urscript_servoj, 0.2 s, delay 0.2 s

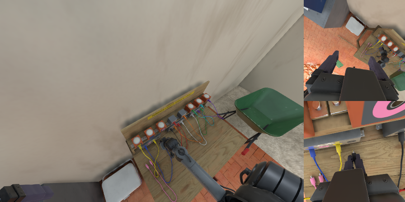R joints -22 3 0 102 -3 -58 6, 374 -260 58, 38 -1 -92, -4 -100 0, 12. L joints 162 43 -120 129 -77 53 -169, 321 210 653, 0 0 -100, 38 -92 0, 94. Torso joints 629. Base. Camera 221 -44 955, 50 -36 -79, -58 -81 0
servoj([-0.3773, 0.0522, -0.0013, 1.7727, -0.0446, -1.0051, 0.1128]) # right
rq_move(222) # right
servoj([2.8311, 0.7435, -2.0999, 2.2587, -1.3414, 0.9177, -2.9445]) # left
rq_move(0) # left
set_torso([0.629])
set_base([0.000, 0.000, 0.0000])

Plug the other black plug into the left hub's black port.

servoj([-0.3371, 0.0514, -0.0015, 1.7415, -0.0480, -1.0139, 0.1126]) # right
rq_move(255) # right
